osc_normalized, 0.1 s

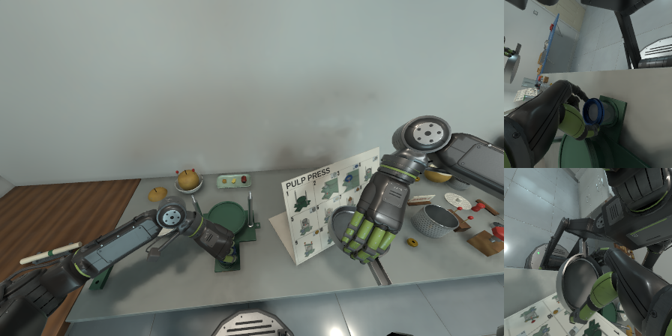R 269 -270 261, 10 16 -98, -87 50 0, 96, tips 15 -21 118, 21 113 120, 4 113 121, -12 109 121, -28 106 101. L 323 59 73, 24 -21 -95, 64 77 -1, 33, tips 15 -15 124, 15 -81 125, 6 -45 64, -10 -43 56, -22 -42 51. Base. Camera 105 -8 627, 73 -6 -68, -8 -100 0

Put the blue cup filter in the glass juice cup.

[0.000, 0.000, 0.000, 0.000, 0.000, 0.000, -1.00, 0.000, 0.000, 0.000, 0.000, 0.000, 0.000, 0.000, 0.000, 0.000, 0.000, 0.000, 0.000, 0.000, 0.000, 0.000, 0.000, 0.000, 0.000, 0.000, 0.000, 0.000, 0.27, -0.007, 0.013, 0.000, -0.001, -0.014, -0.006, 0.000, 0.000, 0.000, 0.000, 0.000, 0.000, 0.000, 0.000, 0.000, 0.000, 0.000, 0.000]
